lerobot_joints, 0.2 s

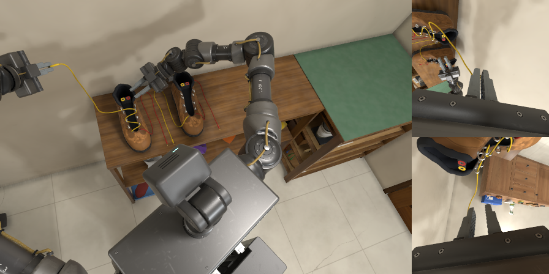R joints 93 53 -113 96 -13 28 50, 595 -200 278, 22 84 -49, -94 5 -34, 20. L joints 104 23 -78 76 -56 13 34, 684 18 509, 36 -71 -60, 71 -20 67, 4. Torso joints 839. Base. Camera 22 92 1196, 24 -36 -90, -69 -72 10
{"right_j1.pos": 93.2, "right_j2.pos": 52.9, "right_j3.pos": -113.2, "right_j4.pos": 96.2, "right_j5.pos": -13.0, "right_j6.pos": 27.6, "right_j7.pos": 49.8, "right_grip.pos": 19, "left_j1.pos": 103.9, "left_j2.pos": 22.5, "left_j3.pos": -78.3, "left_j4.pos": 76.1, "left_j5.pos": -55.5, "left_j6.pos": 12.6, "left_j7.pos": 33.7, "left_grip.pos": 4, "t1.pos": 839.2, "forward.pos": 0.0, "left.pos": 0.0, "turn_left.pos": 0.0}

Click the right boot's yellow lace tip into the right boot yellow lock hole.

{"right_j1.pos": 92.7, "right_j2.pos": 50.0, "right_j3.pos": -111.6, "right_j4.pos": 92.5, "right_j5.pos": -13.1, "right_j6.pos": 30.7, "right_j7.pos": 52.0, "right_grip.pos": 19, "left_j1.pos": 97.6, "left_j2.pos": 22.8, "left_j3.pos": -75.8, "left_j4.pos": 76.7, "left_j5.pos": -52.5, "left_j6.pos": 11.6, "left_j7.pos": 38.4, "left_grip.pos": 0, "t1.pos": 839.2, "forward.pos": -0.1, "left.pos": 0.0, "turn_left.pos": 0.0}
